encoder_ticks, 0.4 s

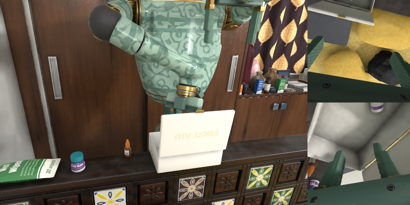R joints 85 18 -118 112 -148 95 -62, 365 -103 104, 23 -22 -95, 70 71 1, 47. L joints 112 4 -95 72 -106 114 -150, 453 -20 404, 0 0 -100, 0 100 0, 110. Torso joints 557. Camera 913 -318 427, -91 21 -36, 22 97 2
3018,2256,703,3317,368,3133,1342,47,3323,2097,964,2873,840,3341,347,110,557

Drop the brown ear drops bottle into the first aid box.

3048,2578,780,3402,585,3005,1091,47,3323,2095,963,2871,840,3342,346,110,557
